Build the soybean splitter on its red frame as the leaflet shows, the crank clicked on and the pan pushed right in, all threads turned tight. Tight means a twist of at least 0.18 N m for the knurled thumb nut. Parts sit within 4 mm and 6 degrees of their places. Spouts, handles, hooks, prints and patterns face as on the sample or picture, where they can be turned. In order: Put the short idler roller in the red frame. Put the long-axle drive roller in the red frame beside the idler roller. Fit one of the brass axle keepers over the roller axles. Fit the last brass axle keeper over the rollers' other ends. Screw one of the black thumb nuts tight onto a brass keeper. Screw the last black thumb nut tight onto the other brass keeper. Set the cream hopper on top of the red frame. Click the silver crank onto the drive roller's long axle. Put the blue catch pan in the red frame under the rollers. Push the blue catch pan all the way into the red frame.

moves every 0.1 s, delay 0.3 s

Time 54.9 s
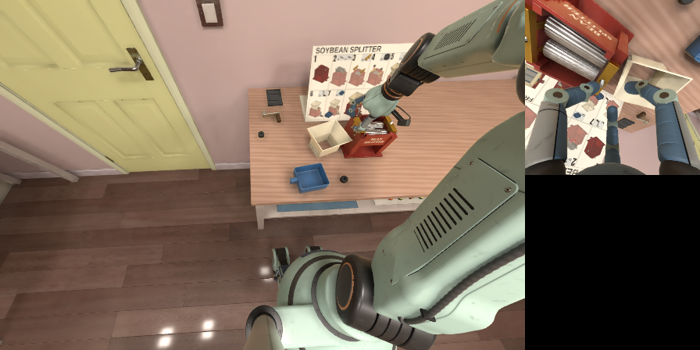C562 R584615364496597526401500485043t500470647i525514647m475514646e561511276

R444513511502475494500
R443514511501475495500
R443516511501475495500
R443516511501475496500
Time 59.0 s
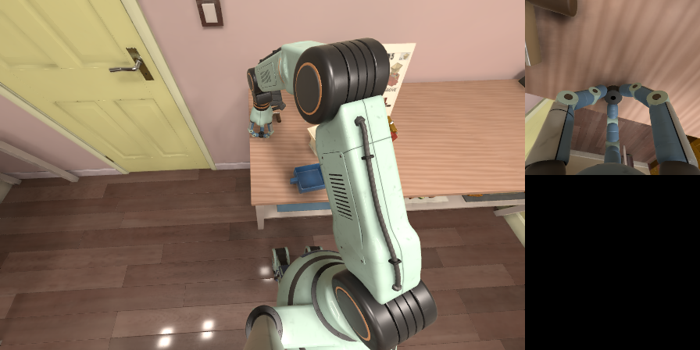C562 R498651380500600500489500401023t500482647i517510646m482511646e528543311

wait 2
R500493500
R502485499501501500500
R512476496506504501500
R525470492512508503500
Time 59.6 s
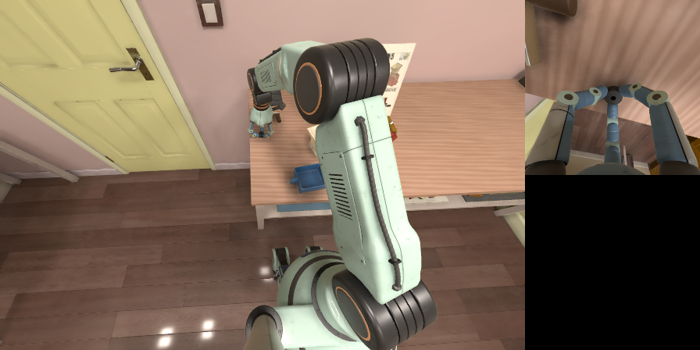C562 R498651380500600500489500401022t500483646i517510646m482511646e528543311

R537465488516511505500
R545466486516512505500
R550468487513512504500
R552473489509512503500
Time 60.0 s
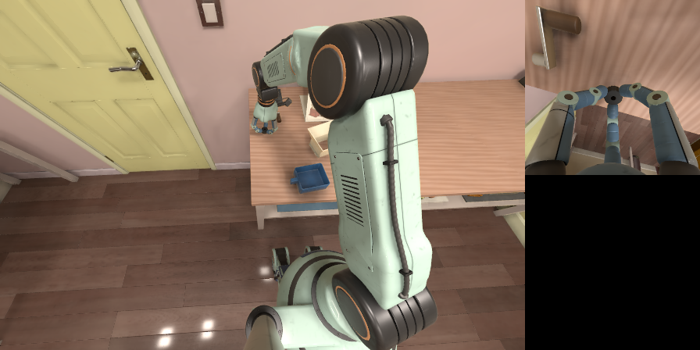C563 R504642378498599510482509402022t500483646i517510646m482511646e533532303

R555476491506511501500
R556478493503510500500
R556479493501510500500
R557480493501510499500
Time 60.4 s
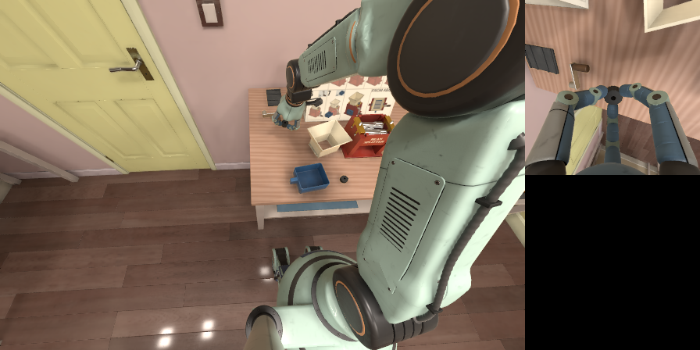C562 R525628374494595531464527411022t500483646i517510646m482511646e545516286

R557482494500509499500
R558482494499509499500
R558484494498509498500
R558485495497509499500
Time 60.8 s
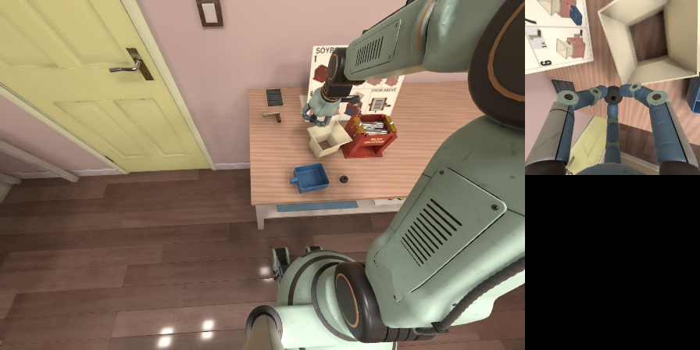C562 R550618371499594535451530418022t500483646i517510646m482511646e552511276

R558488497495508500500
R559490498493507500500
R560493499491506500500
R560497500488506501500
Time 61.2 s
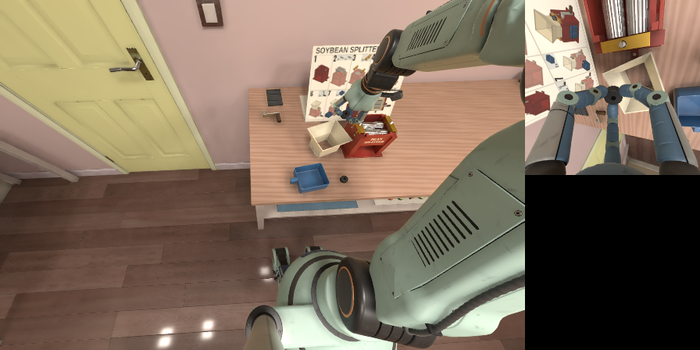C562 R576611368504594532440528425022t500483646i517510646m482511646e557510273

R555501501486505503500
R548505502485503503500
R534506502488501502500
R520504502492500502500
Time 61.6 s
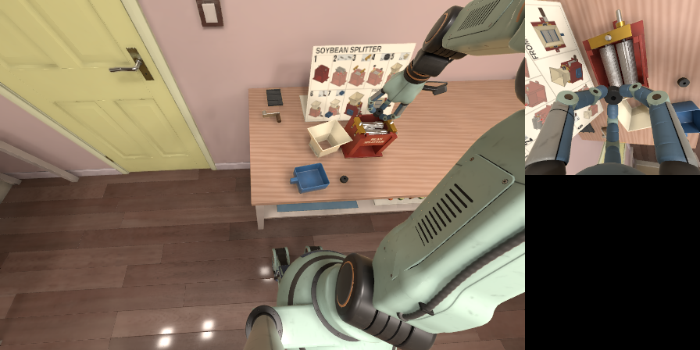C562 R603608367505598519433517428022t500483646i517510646m482511646e566514281

R508502501
R502501500499500500500
hold
hold
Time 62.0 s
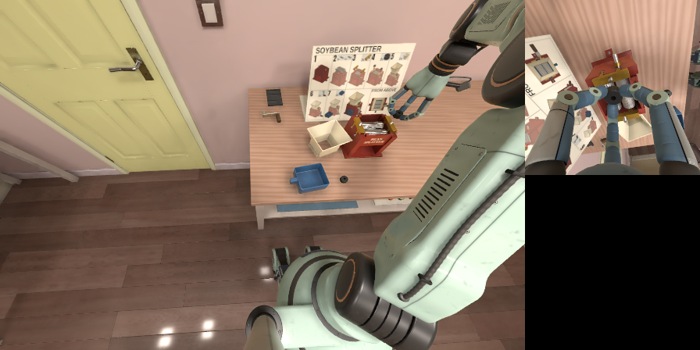C563 R618610367500600501430501428022t500483646i517510646m482511646e577524293

hold
hold
R502506502500501500500
R503512504
R503516503
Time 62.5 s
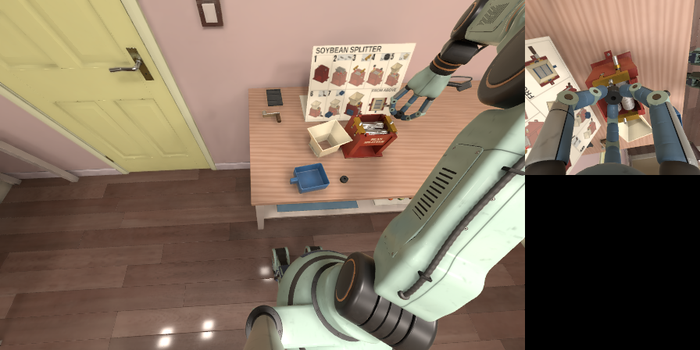C562 R619610368500600500430500428022t500483646i517510646m482511646e577525294

R501516501500500501500
R500513499
R500509500
R500504500
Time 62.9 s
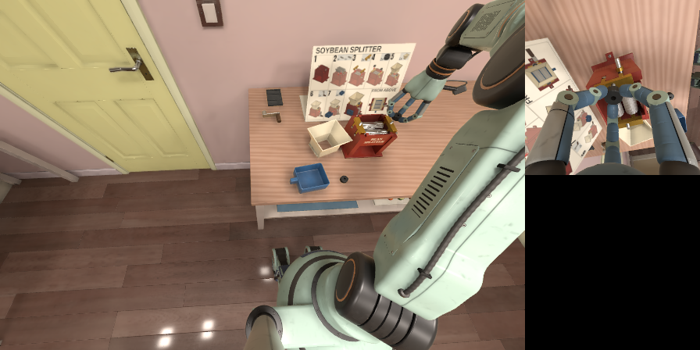C562 R620614369500600500430500429022t500483646i517510646m482511646e578527296

hold
hold
R500501500500501500500t500518491i477488486m522485486
R500501500500502500500t500522488i473485482m526483482
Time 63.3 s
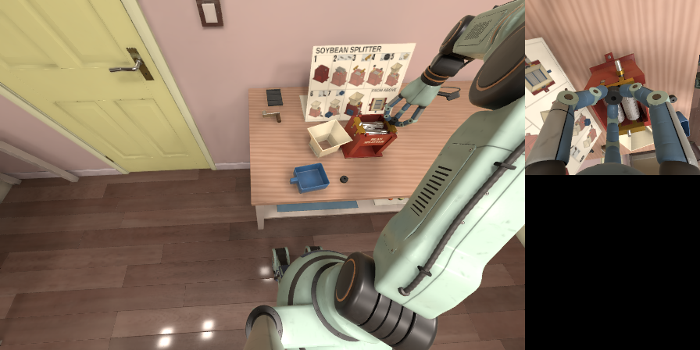C562 R620618369499600500430499429022t500483646i517510646m482510646e579528297

R500501500500504500500m527483482
R500501500499510500500i473485482
R500501500499527500500
R500501500500545500500
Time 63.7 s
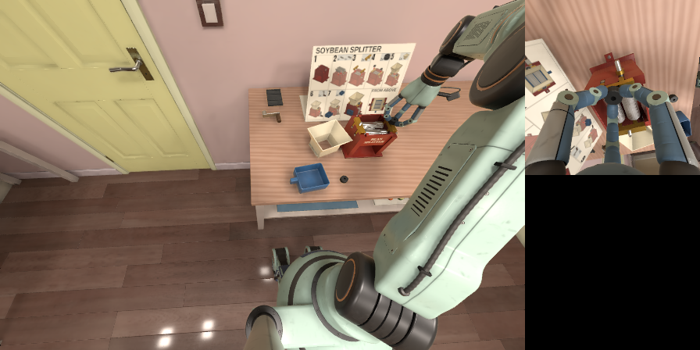C562 R620618369499600500428500430021t500484646i516510646m483510646e579528297

R500500500500552500500
R500500501500555500500
R500501501500555499500
R500500501500555499500
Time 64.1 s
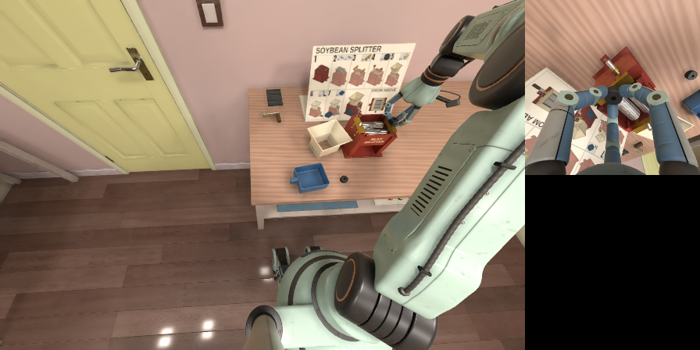C562 R620618368499600500404499472021t500484646i516510646m483510646e579528297

R500500501500553500500
R500501502500554500500
R501500502500554500500
R501500502500555500500m524483483
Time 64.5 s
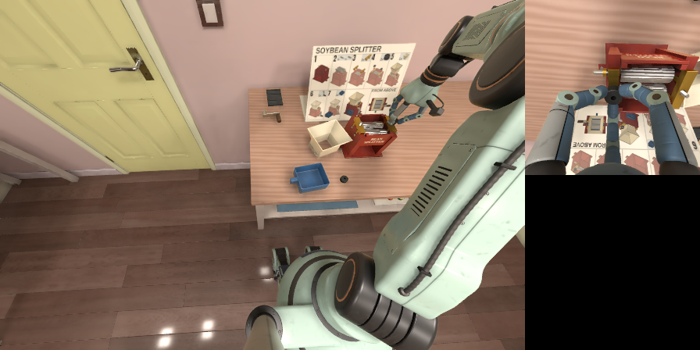C562 R620618368500600499414500552021t500483646i517509646m484510645e579528297

R501500502501554500500
R501500502501554500500
R501500502500555500500
R502500502500554499500t500523487i471488481m524483483
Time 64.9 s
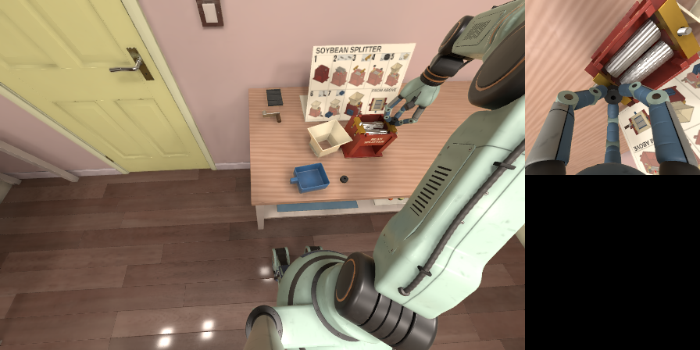C562 R619618368500600499479501598021t500483646i517508646m484510645e579528297

R502500502500553499500
R502500502501553500500
R502500501501555500500
R502500501500554499500
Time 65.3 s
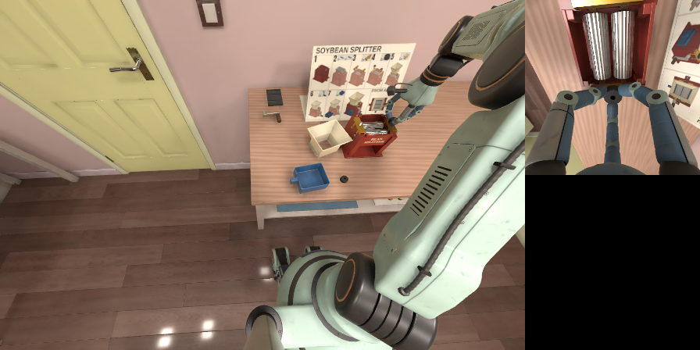C562 R619618368500600499557501582021t500482646i517508646m484509645e579528297

R502500501500553499500
R503500501500555499500i473487482
R503500500500555499500
R502500500500555499500
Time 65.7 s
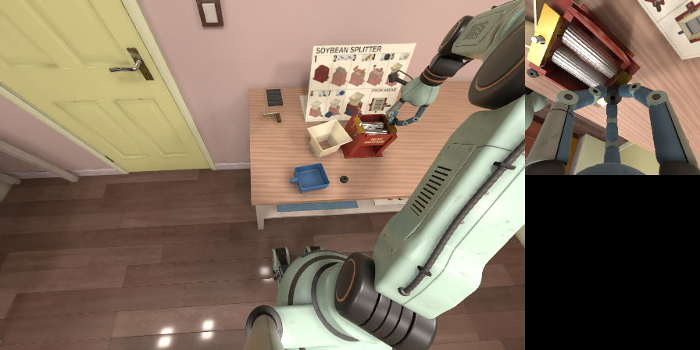C562 R619619368499600499599501514021t500483646i516509645m483509646e579528297

R502500500500554500500
R502500500500554500500
R502500499500554499500
R501500499500555499500i474486483m527484482
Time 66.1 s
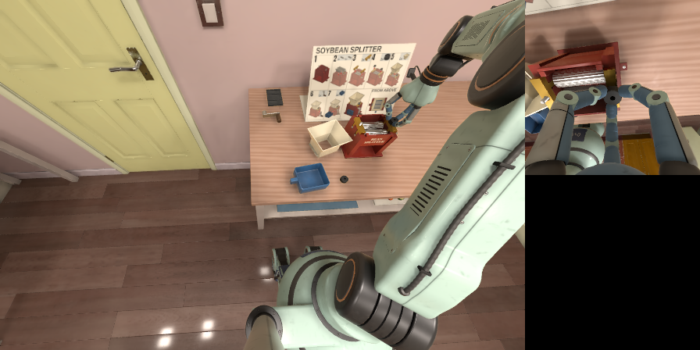C562 R619619369499600499577500436021t500483646i516509645m482509646e579528297

R501500499500554499500
R501500500500549499500
R501500500500531500500
R501500500500511500500
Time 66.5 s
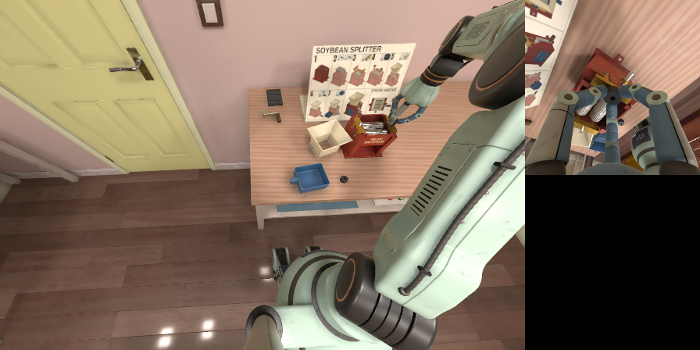C562 R619619369499600500506500400021t500483646i516510645m482509646e579528297

Ri474485482m527484482
hold
Rt500517491i480488488m521488488
R500500500500499500500t500506498i493496497m508495497
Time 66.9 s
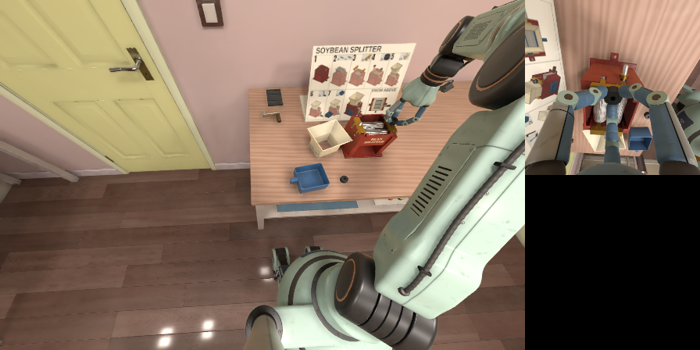C562 R620619369500600500468500405021t500483646i516510645m482509646e579528297

R500500500500497500500t500499500i501501500m499500500
R500501500499493500500t500497500i502502500m498501500
R500501500499487500500t500495500i504502500m496502500
R500501500500471500500t500493500i505502500m496504500
R500500500500455500500t500494500m496504500
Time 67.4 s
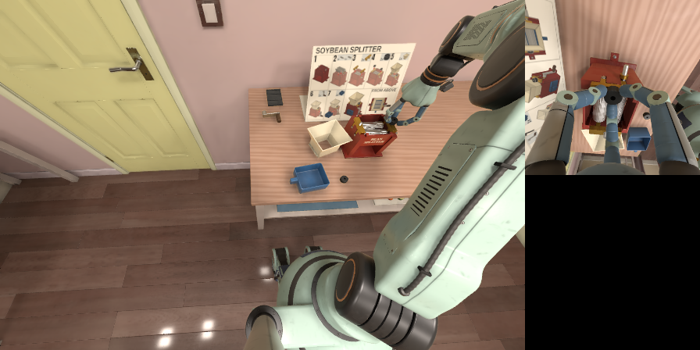C562 R619618369500600500471500404025t500481647i517511646m480510646e579528297

R500500500500448500500m499502500
R500500500500446500500t500499500m501500500
R500500500500446501500
R500500500500446501500
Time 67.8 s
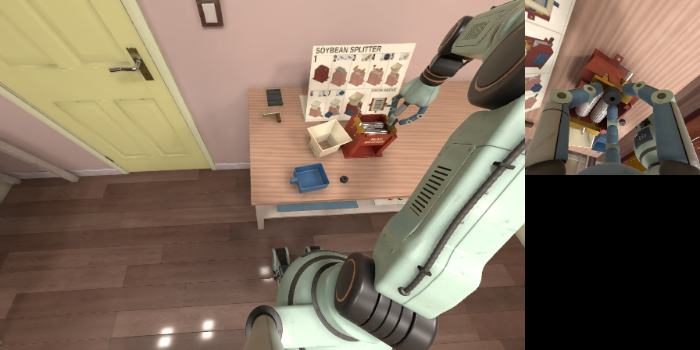C562 R619619369500600499523499403036t500474646i522513646m476513646e579528297

R501500500500446500500
R500500500500446500500
R500500500500445501500
R500500500500446501500
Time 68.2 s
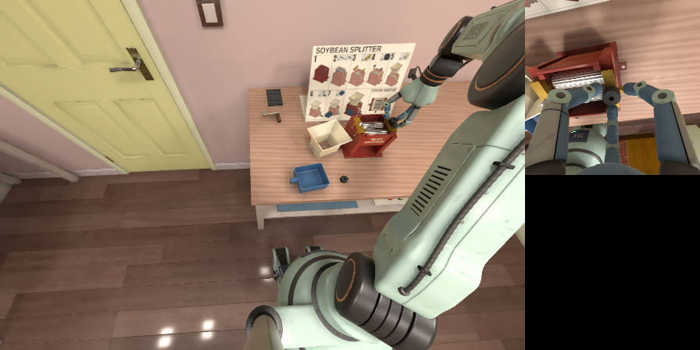C562 R619619369500600499586500450036t500474646i522513646m478513646e579528297

R500500500500446500500
R500500500500445500500
R500500500500446500500
R500500500500446501500
